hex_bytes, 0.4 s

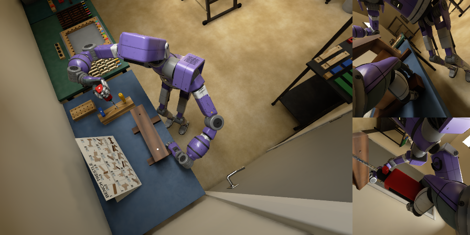R -428 830 447, 39 2 -92, 92 -6 39, 2, tips 15 37 122, 21 58 123, 4 49 123, -12 51 121. L -103 1288 264, -28 96 6, 48 20 -85, 38, tips 15 -20 124, 24 -72 126, 3 -74 125, -14 -75 121. Base. Camera 2111, -6 93 36, 100 6 0

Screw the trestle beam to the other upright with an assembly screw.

7F3BA69736D77F3808FFF800800800800800800800800800800800800800800800800800800C22800800800800800800800800800800800800800800800
